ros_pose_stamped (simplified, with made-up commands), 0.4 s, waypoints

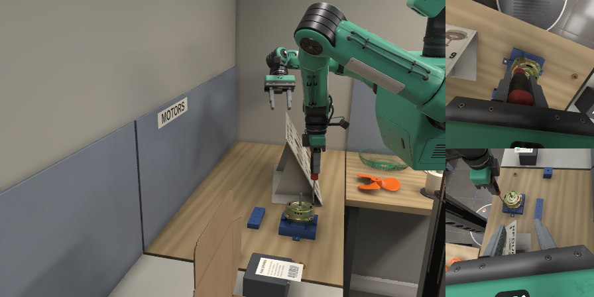R 434 -316 1213, 0 67 -74, 100 0 0, 50. L 340 -100 1056, -6 2 -100, 12 99 1, 29. Base. Camera 660 1187 1563, -1 -95 -32, -100 1 0
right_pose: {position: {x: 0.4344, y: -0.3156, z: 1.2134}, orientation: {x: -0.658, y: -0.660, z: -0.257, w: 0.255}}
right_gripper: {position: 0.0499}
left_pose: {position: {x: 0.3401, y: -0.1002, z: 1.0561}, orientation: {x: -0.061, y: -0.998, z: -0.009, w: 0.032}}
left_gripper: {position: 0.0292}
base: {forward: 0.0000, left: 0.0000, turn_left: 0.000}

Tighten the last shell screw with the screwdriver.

right_pose: {position: {x: 0.4343, y: -0.3155, z: 1.2134}, orientation: {x: -0.658, y: -0.660, z: -0.257, w: 0.255}}
left_pose: {position: {x: 0.3402, y: -0.1007, z: 1.0519}, orientation: {x: 0.235, y: -0.971, z: 0.002, w: 0.030}}
left_gripper: {position: 0.0004}
base: {forward: 0.0000, left: -0.0001, turn_left: 0.000}
